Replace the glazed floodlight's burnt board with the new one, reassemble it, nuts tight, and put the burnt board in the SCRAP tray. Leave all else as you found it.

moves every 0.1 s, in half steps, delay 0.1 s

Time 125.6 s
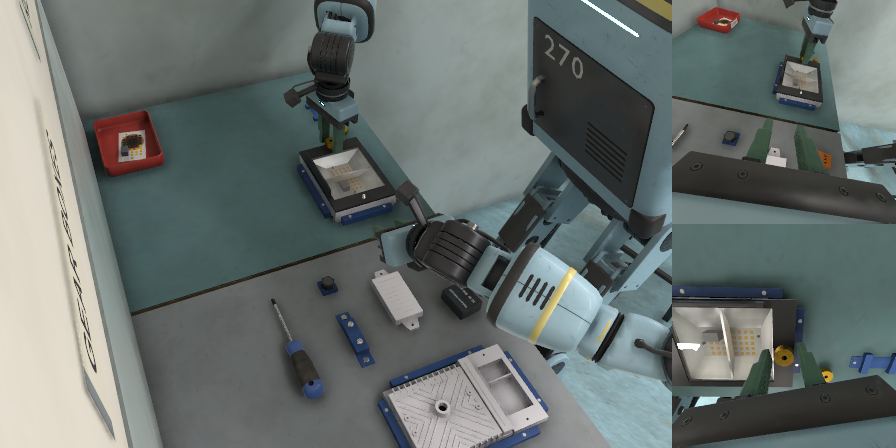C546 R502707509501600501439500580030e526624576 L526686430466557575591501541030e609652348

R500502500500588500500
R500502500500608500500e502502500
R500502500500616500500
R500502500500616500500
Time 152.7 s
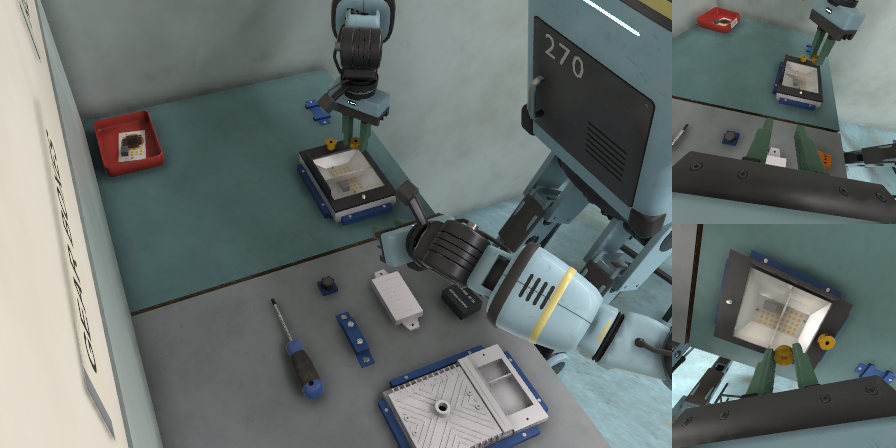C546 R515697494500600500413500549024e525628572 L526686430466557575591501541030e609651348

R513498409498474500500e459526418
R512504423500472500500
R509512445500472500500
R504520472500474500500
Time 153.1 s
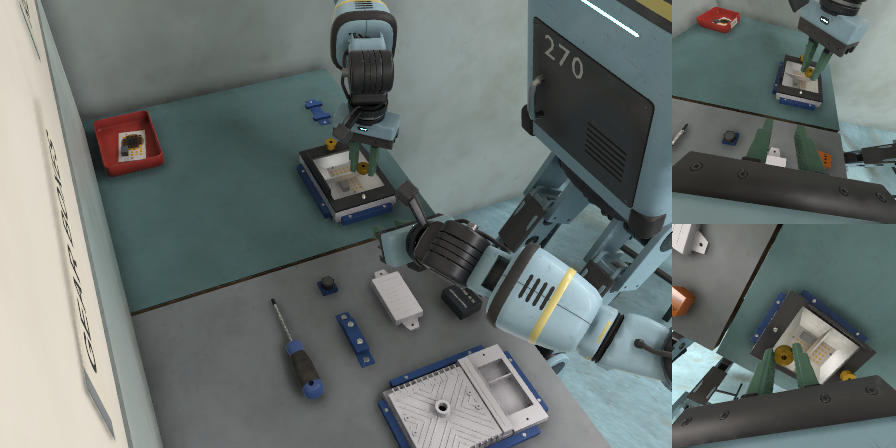C546 R518697475500600500404500529024e516635554 L526686430466557575591500541030e609652348

R501520490498480500500
R500510498
R502504500500498500500
hold
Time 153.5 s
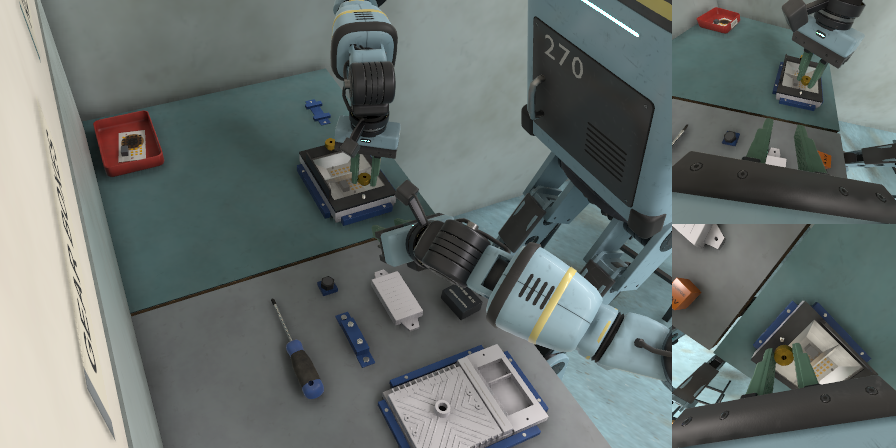C546 R518700473500600500402500518024e515637550 L526686430466557575591501541030e609652348

R500500500
R500500500500502500500
R500500498500506500500
R500502496500512500500
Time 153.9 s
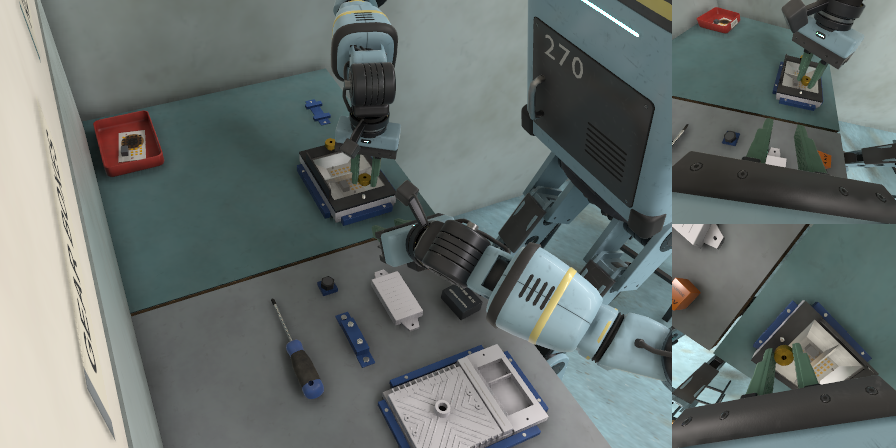C546 R519700473500600500402500519024e515637550 L526686430466557575591501541030e609652348

R500504496500514500500
R502506496500516500500
R502504496502516500500
R500508496502512500500
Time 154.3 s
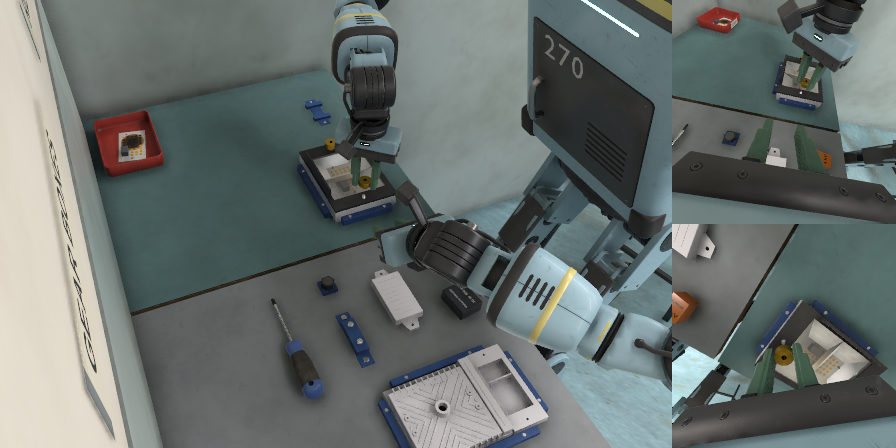C546 R519701472501600500405500530024e516638549 L526686430466557575591501541030e609652348

R500516496500508500500
R500520498
R500520500500502500500
R500516500
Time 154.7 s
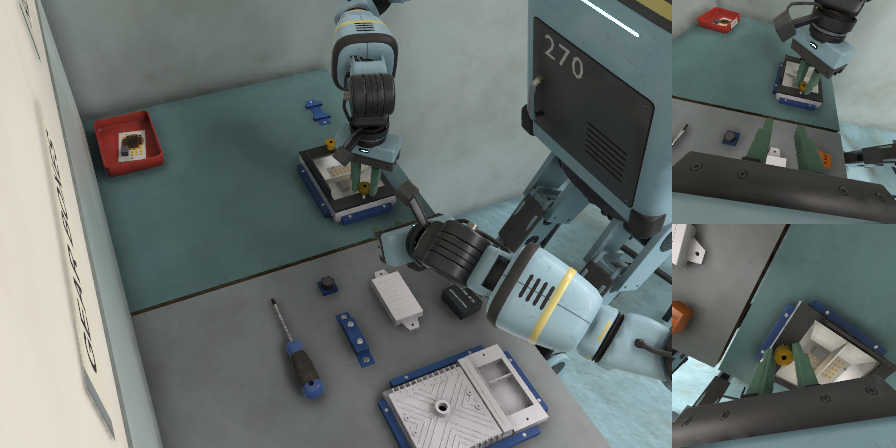C546 R519705472501600501406500535024e516640548 L526686430466557575591501541030e609652348

R500512500
R500508500
hold
hold
R500504500500528500500
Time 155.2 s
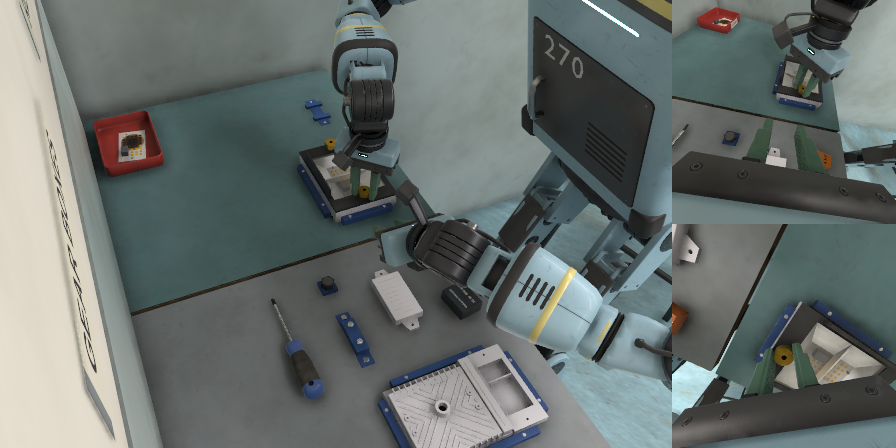C546 R519707472501600501407500536024e517641547 L526686430466557575591501541030e609652348

R500504500500560500500
R500504500500586500500
R500504500500604500500
R500504500500612500500
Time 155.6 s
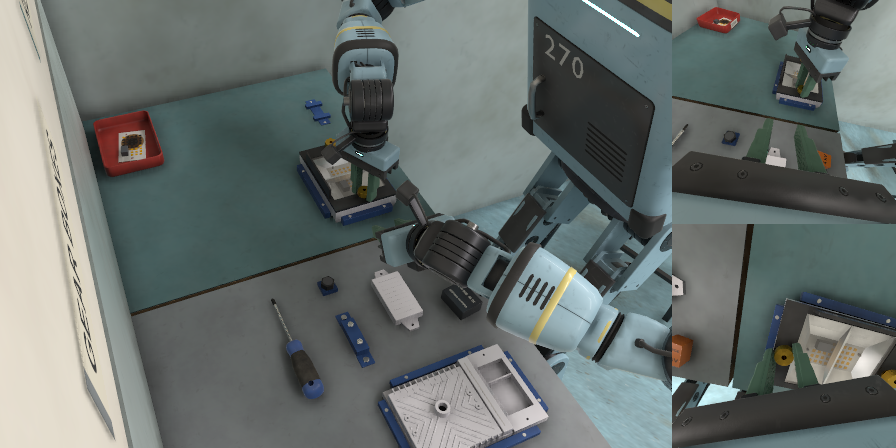C546 R519707472501600501427500569024e518643548 L526686430466557575591501541030e609652348

R500504500500612500500
R500504500500614500500
R500504500500614500500
R500504500502612500500
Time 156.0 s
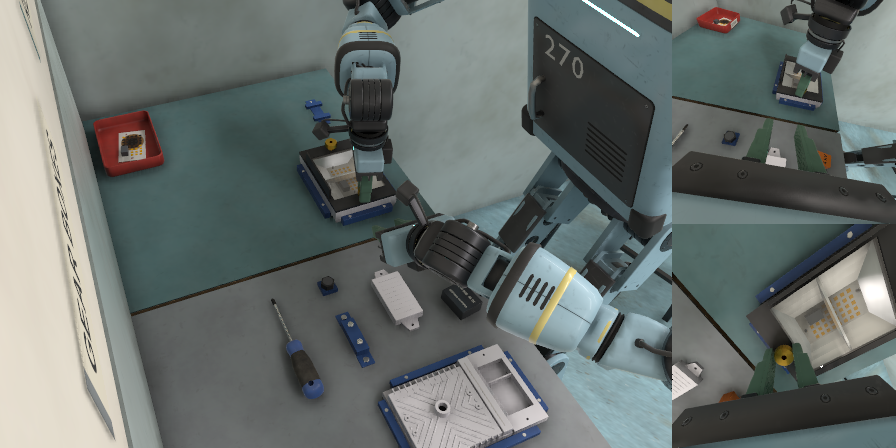C546 R519707472501600500503500600024e522649548 L526686430466557575591501541030e609652348

R500504500502612500500
R500504500500614500500
R500504500500614500500
R500504500500614500500
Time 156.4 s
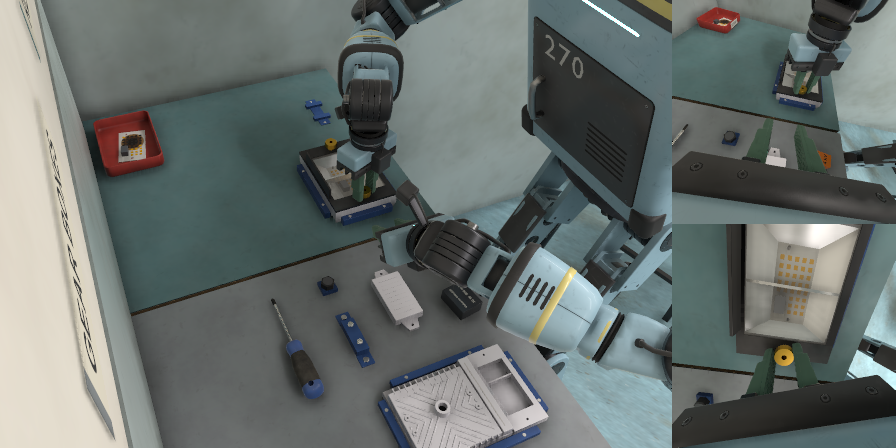C546 R519707472501600500577499563024e527655548 L526686430466557575591501541030e609652348

R500504500500614500500
R500504500502612500500
R500504500502614500500
R498504500500614500500
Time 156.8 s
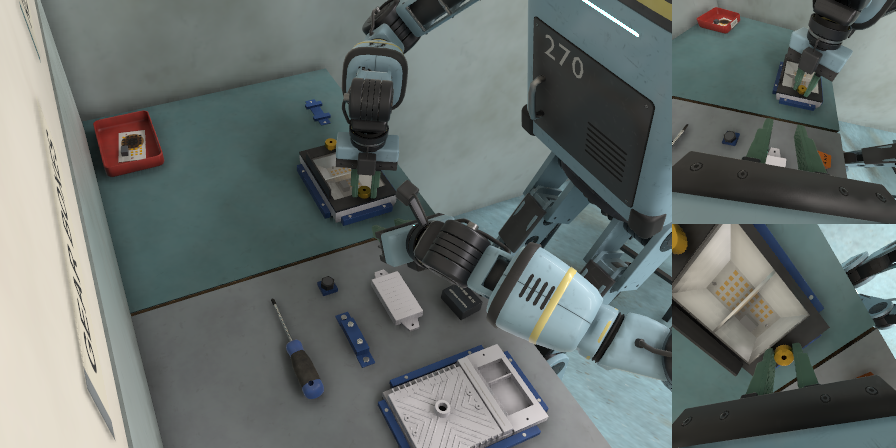C546 R519707472501600501599499484024e533662546 L526686430466557575591501541030e609652348

R498504500500612500500
R498504500500614502500
R498504502500614502500
R498504502500614500500
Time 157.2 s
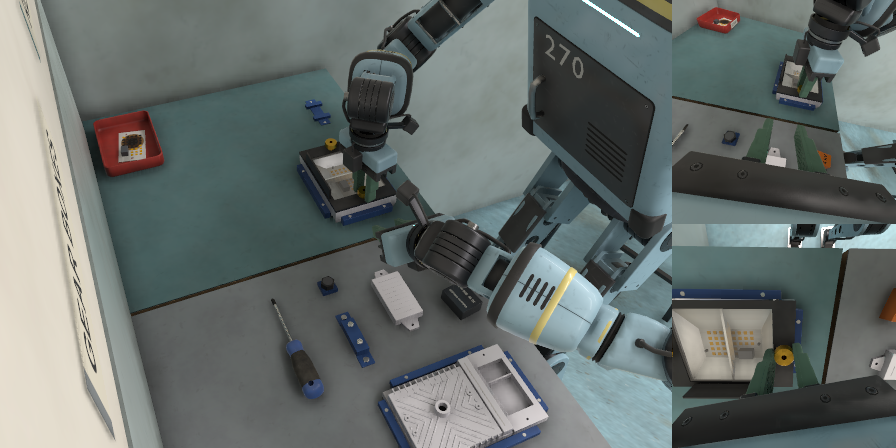C546 R519707471501600501552500415024e542670543 L526686430466557575591501541030e609652348

R498504502500614500500
R498504502502612500500
R498504502502614500500e535520474
R498504502500614500500e514506491
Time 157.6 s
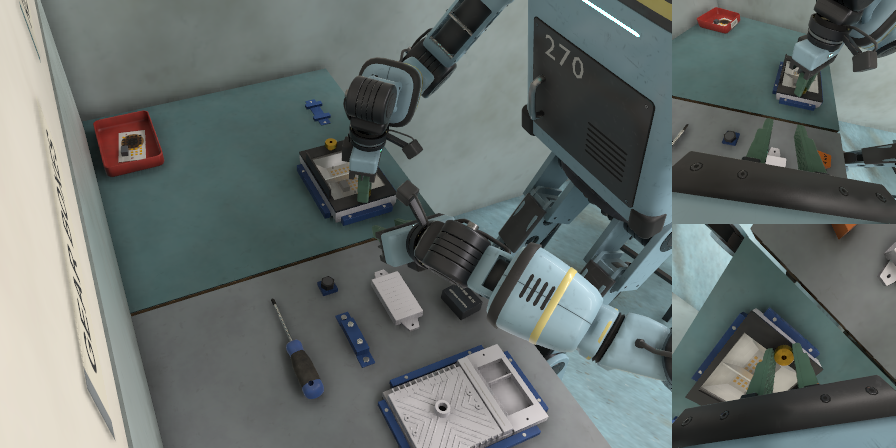C546 R519707471501600500471501404024e552677535 L526686430466557575591501541030e609652348

R498504502500604500500e504502500
R500504504502566500500
R500504504502526500500e500500502
hold
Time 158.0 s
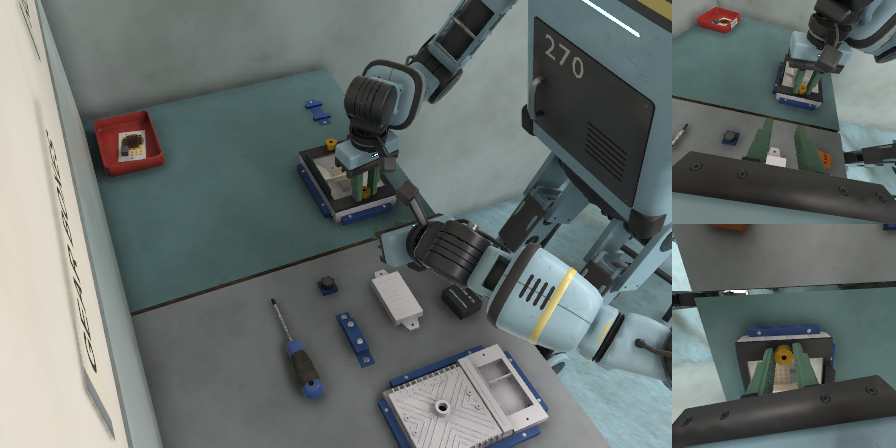C546 R519707471501600500416501446024e555679534 L526686430466557575591500541030e609652348

hold
R500500500500500500500
hold
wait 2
R500502502500472500511e465478526
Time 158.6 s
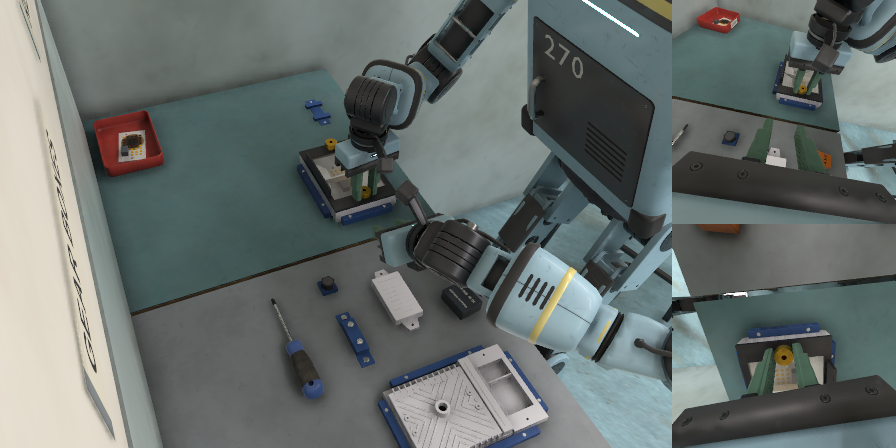C546 R519707471501600500415501448024e554678534 L526686430466557575591501541030e609652348

R500502502500440500500e429452552
R498502500500414500500e403426559
R498502500500396500500e414428547
R500500502500390498500
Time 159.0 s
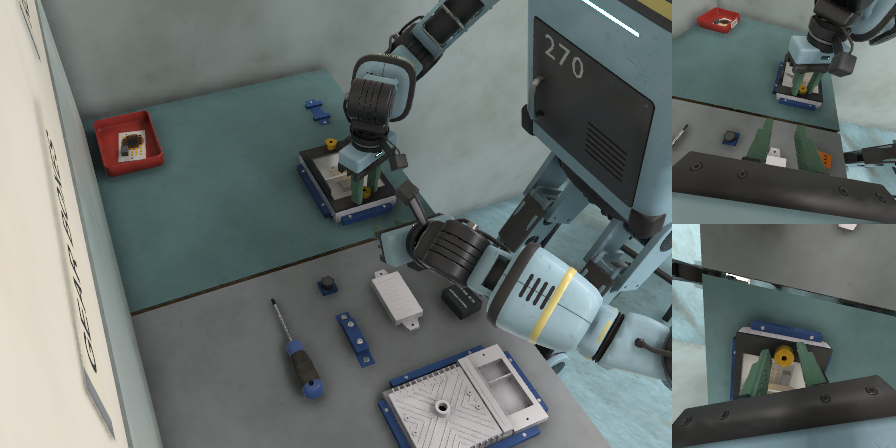C546 R519707471500600501442501419035e541669543 L526686430466557575591501541030e609652348

R502500500500388498500
R500498500500388500500
R500500500500388500500
R500500500500388498500
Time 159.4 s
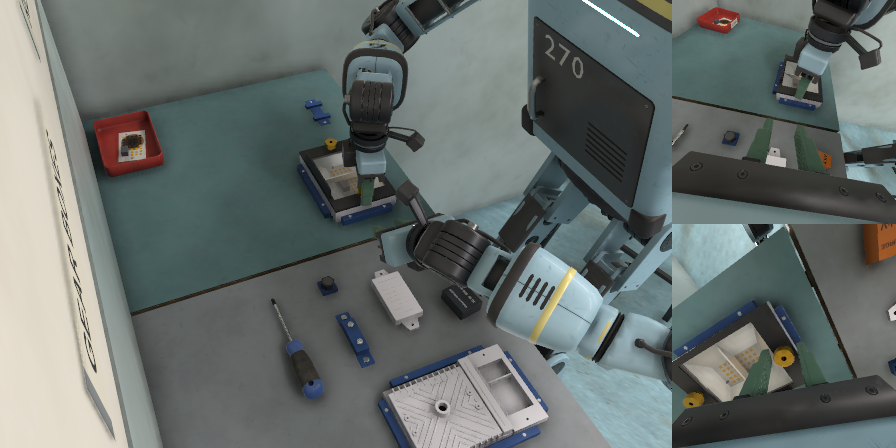C546 R519708472500600501523501403035e531660547 L526686430466557575591501541030e609652348

R498500500500388498500
R500500500500388498500e472466506
R500500500500390500500
R500498500498388500500
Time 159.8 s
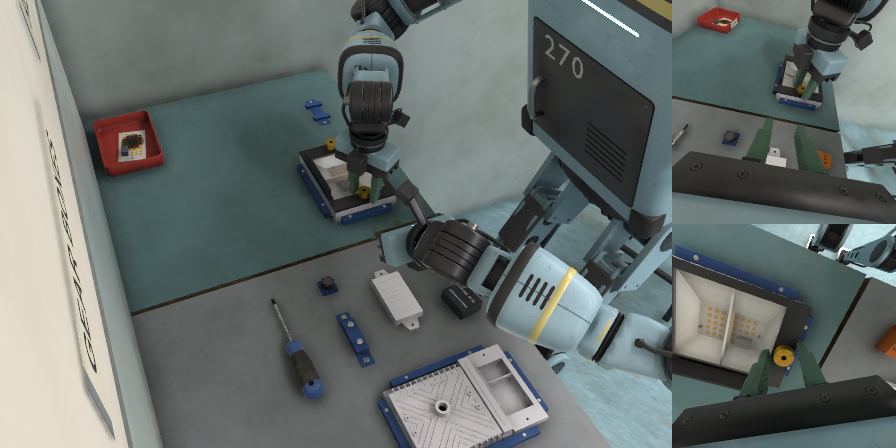C546 R519708472501600501589500454035e525653548 L526686430466557575591501541030e609652348

R500500500500388498500
R500500500500392500500
R500500500500396500500
R500500500500394500500
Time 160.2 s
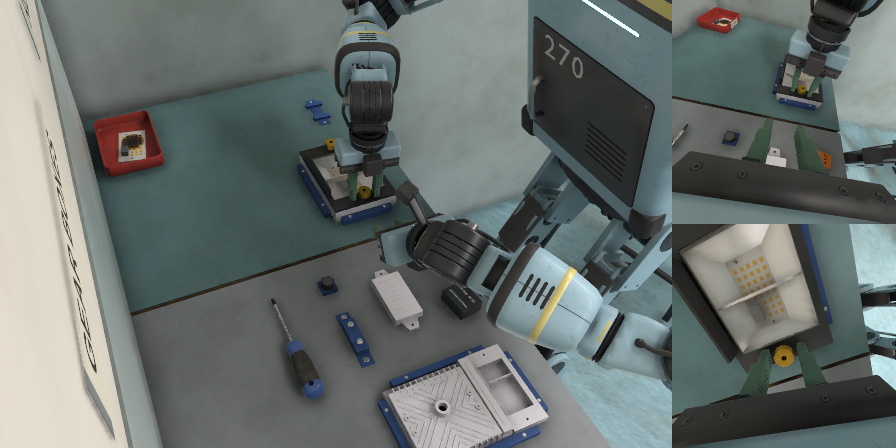C546 R519708472501600501594499535035e521647548 L526686430466557575591501541030e609652348

R500500500500390500500
R500500500500388500500
R500500500500390500500
R500500500500390498500
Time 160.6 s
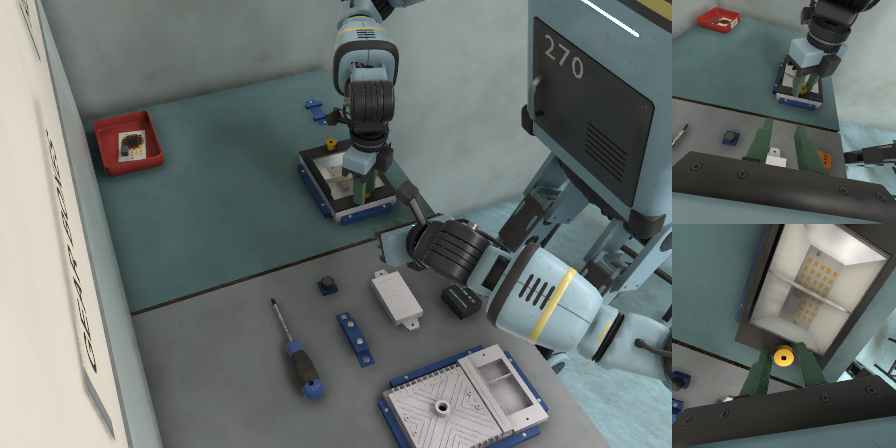C546 R519708472500600501537499593035e518642548 L526686430466557575591501541030e609652348

R500500500500388498500
R500500500500386500500
R502500500500390500500
R500500500500428500500
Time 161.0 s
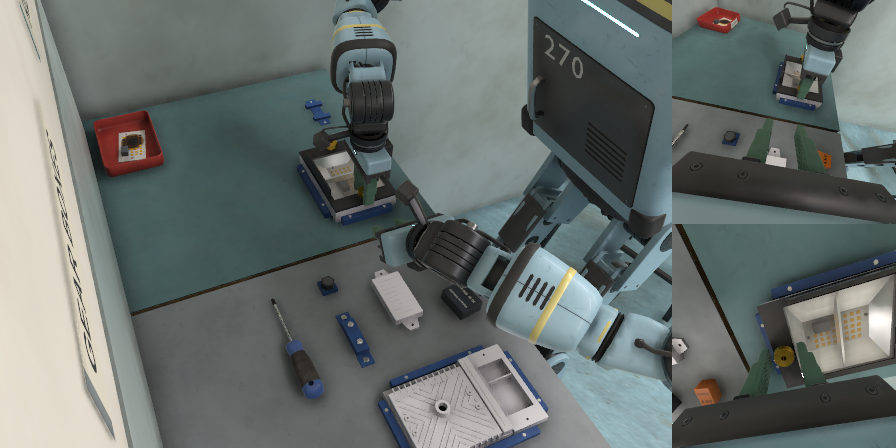C546 R519708472501600501454499589035e515637547 L526686430466557575591501541030e609652348

R500500498498472500500
hold
R500500500500500500500
R500500500500502500465
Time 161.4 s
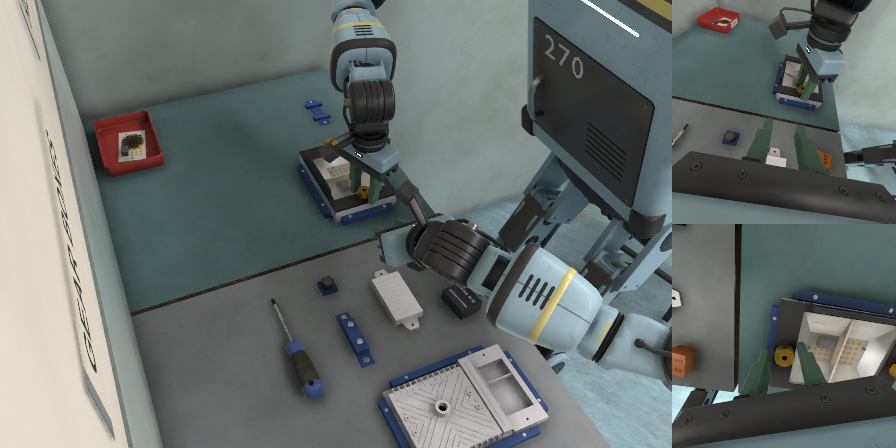C546 R519708472500600500428500569035e514636547 L526686430466557575591501541030e609652348

R500500500500524500500
R500500500500554500500
R500500500500584500500
R500500500500606500500
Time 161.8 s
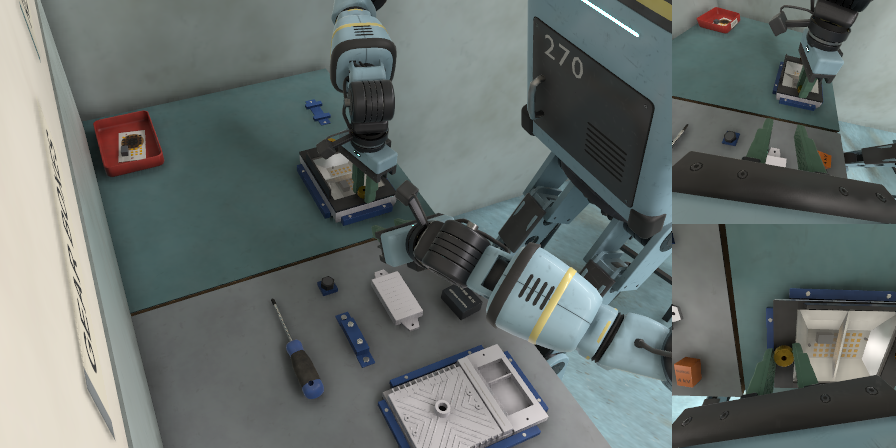C546 R519708472500600501443500582024e515637547 L526686430466557575591501541030e609652348

R500500500500614500500
R500500500500616500500
R500500500500618500500
R500500500500618500500e512520501
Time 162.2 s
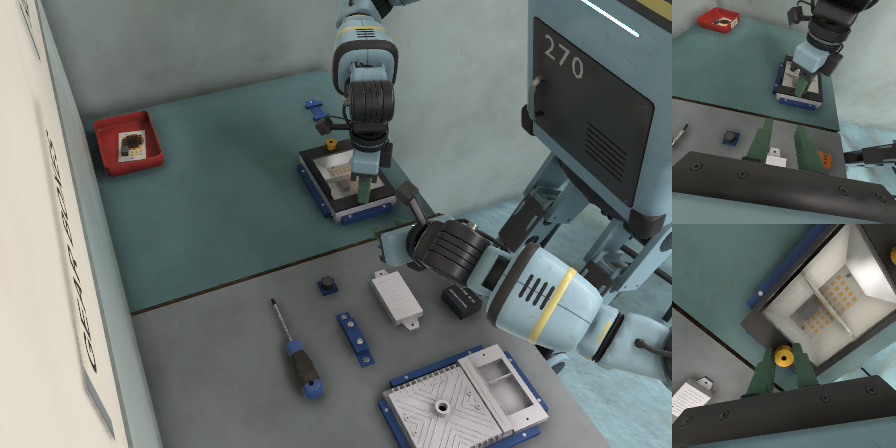C546 R519708472500600501523499597024e518642548 L526686430466557575591501541030e609652348

R500500500500618500500
R500500500500618500500
R500500500500618500500
R500500500500618500500
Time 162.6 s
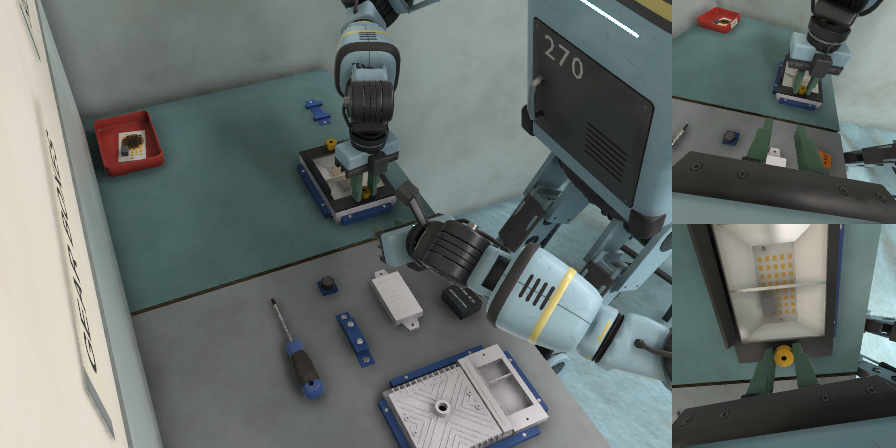C546 R519708472500600501590500543024e521648548 L526686430466557575591501541030e609652348

R500500500500616500500
R500500500500618500500
R500500500500618500500e522526497
R500500500500616500500
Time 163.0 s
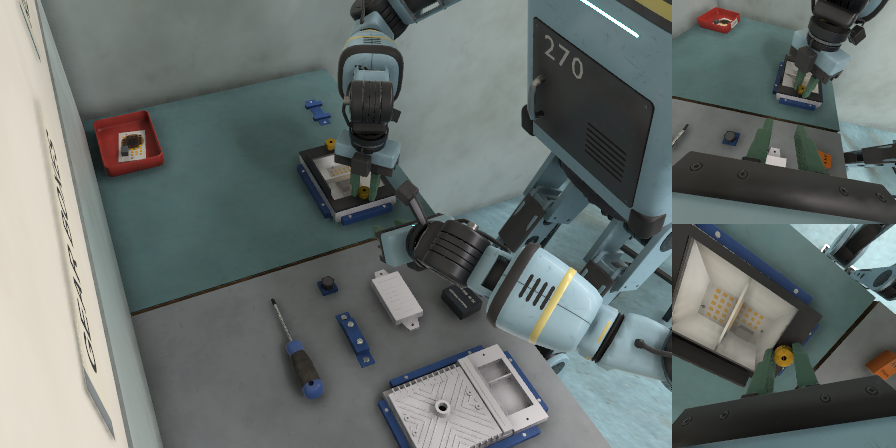C546 R519708472500600501590500456024e526654548 L526686430466557575591501541030e609652348

R500500500500618500500
R500500500500618500500
R500500500500618500500
R500500500500618500500
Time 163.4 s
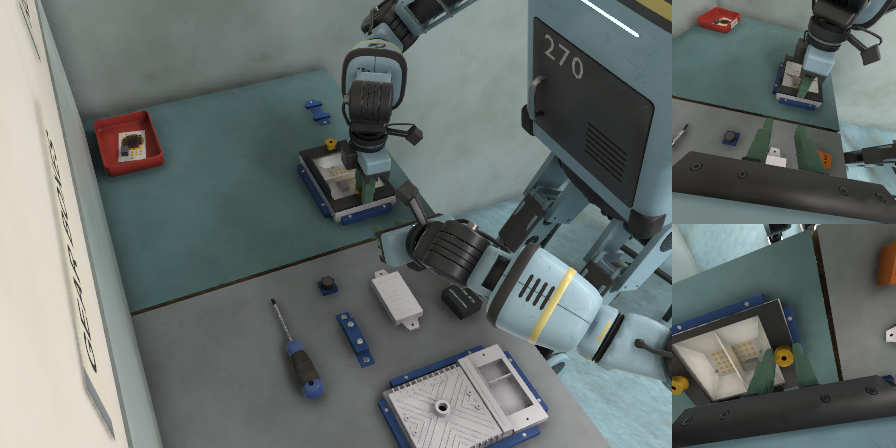C546 R519708472501600501522501402024e532661547 L526686430466557575591501541030e609652348

R500500502500616500500e535532486
R500500502500616500500
R500500502500616500500
R500500502500614500500
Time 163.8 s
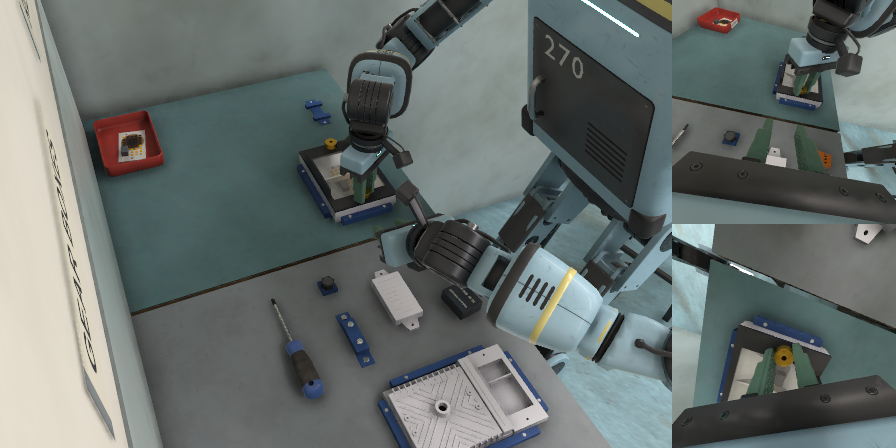C546 R519708471501600500437501422024e541669543 L526686430466557575591501541030e609652348

R500500502502578500500
R500500500502530500500e508506494
R500500500500506500500
R500500500500500500500
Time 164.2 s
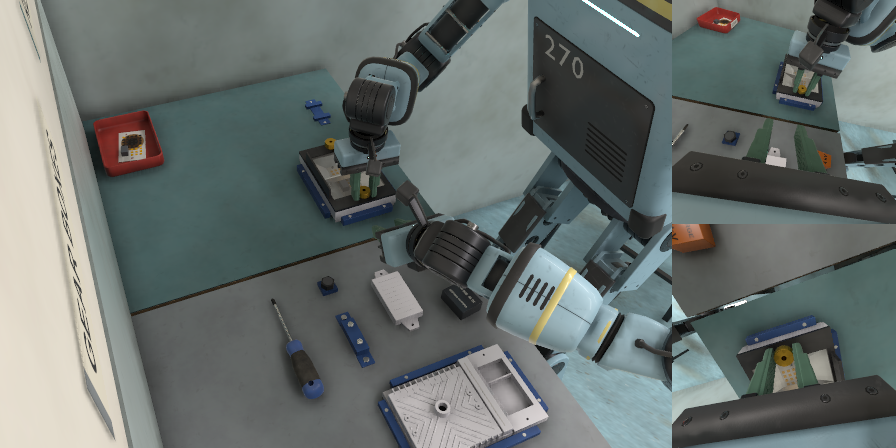C546 R519708472501600501405501468024e548674539 L526686430466557575591501541030e609652348

R500500500500498500511
R500500500500474500500e481486513
R500498500500444500500e448460531
R500498498500416500500e432444536
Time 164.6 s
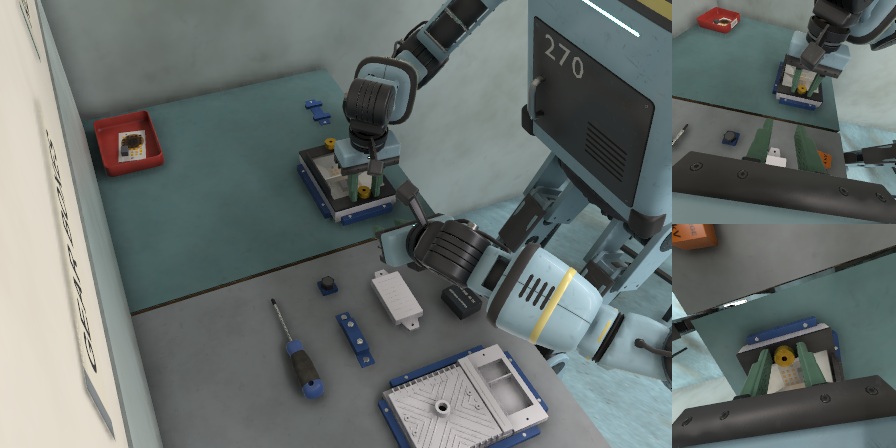C546 R519708472501600501408501461035e546673540 L526686430466557575591501541030e609652348

R500500500500396498500
R500500500500386498500
R502500500498382498500
R500500500498382500500e465462512
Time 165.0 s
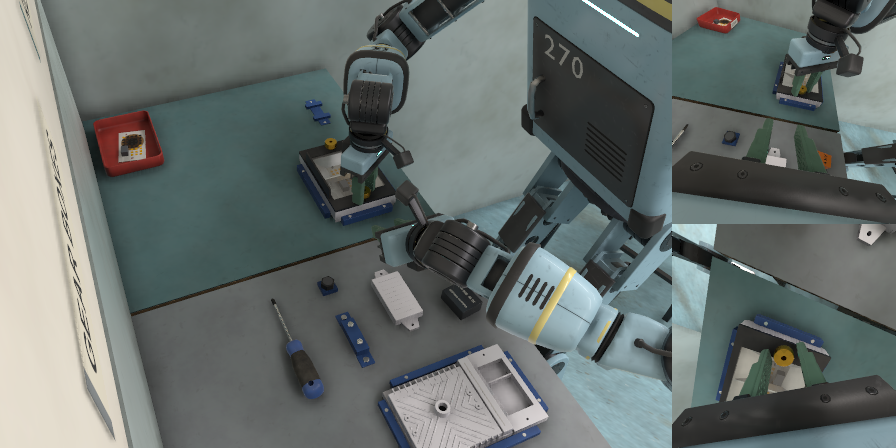C546 R519708472500600501458501409035e534663546 L526686430466557575591501541030e609652348

R500500500500384500500
R500498500500384500500
R500498498500384498500
R500500500500382498500
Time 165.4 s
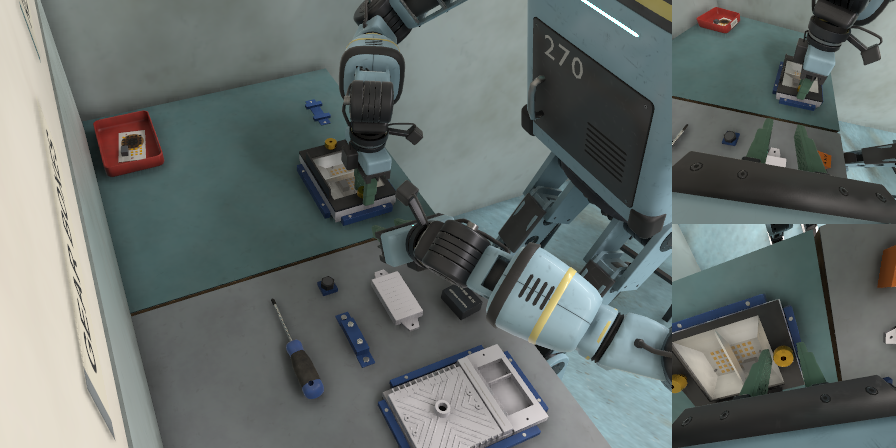C546 R519708472500600501545500411035e527655548 L526686430466557575591501541030e609652348

R500500500500384500500
R500500500500388500500
R500500500500396500500
R500500500500394500500
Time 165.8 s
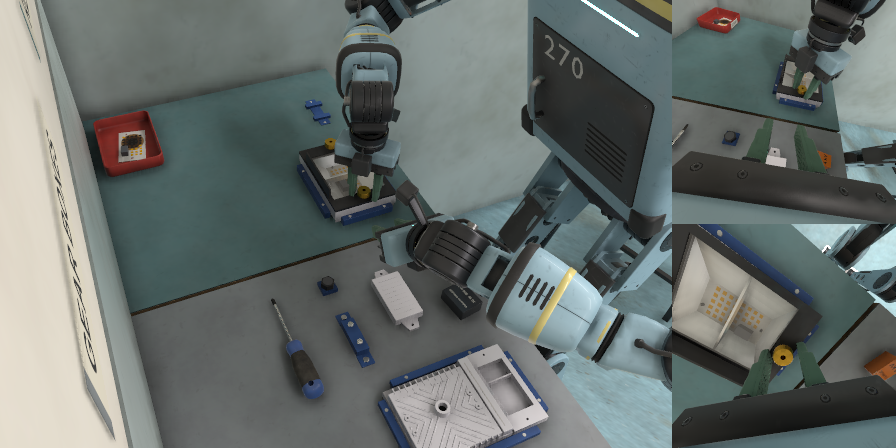C546 R519708472500600501597500477035e522649548 L526686430466557575591501541030e609652348

R500500498500388500500
R500500500500384498500
R500498500500382498500
R500498500500384500500
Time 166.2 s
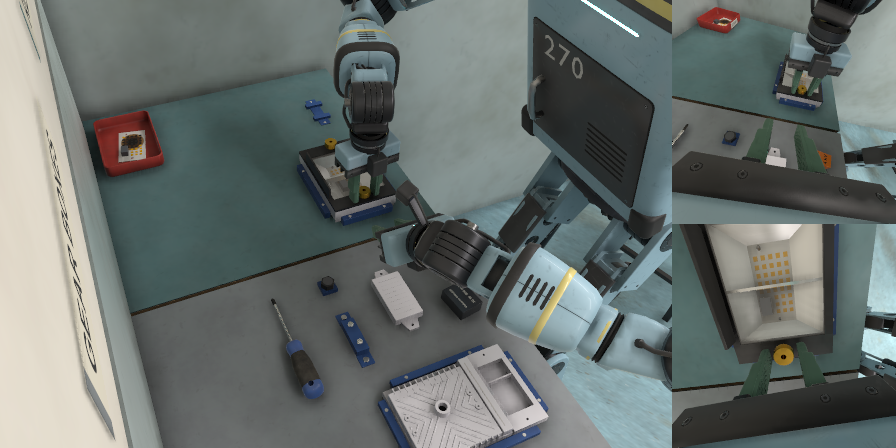C546 R519708472501600501581499558035e519644548 L526686430466557575591501541030e609652348

R500500500498384500500
R500500500498382500500
R500500500500382500500
R500500498500382500500
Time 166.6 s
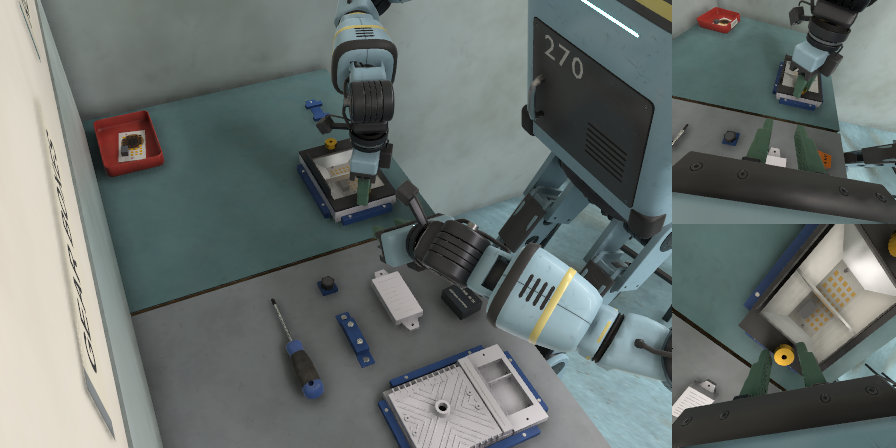C546 R519708472501600500506500600035e516639547 L526686430466557575591501541030e609652348

R500500498500382500500
R500500500500410500500
R500500500500456500500
hold
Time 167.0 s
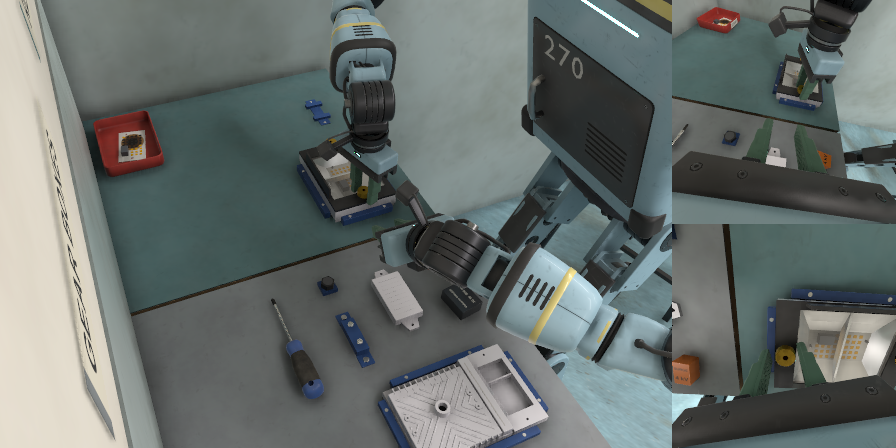C546 R519708472500600501431500572035e513635546 L526686430466557575591501541030e609652348

hold
R500498500500530500465e500498500
R500498500500564500500
R500500500500590500500
